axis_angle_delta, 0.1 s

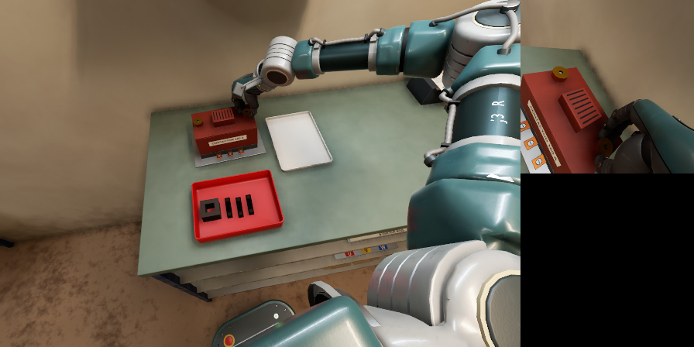R 607 -210 118, 0 0 -100, 95 32 0, 20, tips 14 30 124, 23 64 125, 6 65 124, -10 40 63, -21 39 57. Base. Head -24 57. Camera 117 -34 605, 49 -22 -84, -41 -91 0

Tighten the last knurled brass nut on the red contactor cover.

position: 0.0 -0.1 0.0; rotation: 0.00 0.00 -1.00 16.5; gripper: 0.5; thumb: 0.2 0.8 -0.2; index: -0.1 -0.5 -0.1; middle: 0.0 -0.4 -0.1; ring: 0.0 0.0 -0.2; little: 0.0 0.1 -0.1
base: 0.0 0.0 0.0
